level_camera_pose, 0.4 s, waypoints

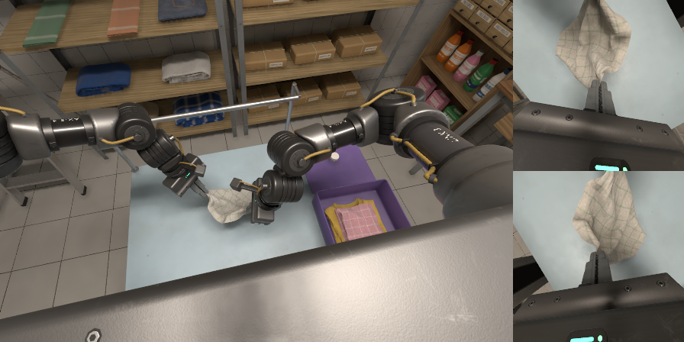R -17 650 242, -35 93 8, 3 -7 100, 2. L -164 650 301, 35 93 -12, -56 11 -82, 3. Base. Head -12 60. Camera 796, 0 87 50, 100 0 0
R496663310465593508503493600002 L459662325535593488444511418003 B500500500 E500500

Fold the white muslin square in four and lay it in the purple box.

R498655315456589507494489599004 L456655326544589490456512411005 E499500
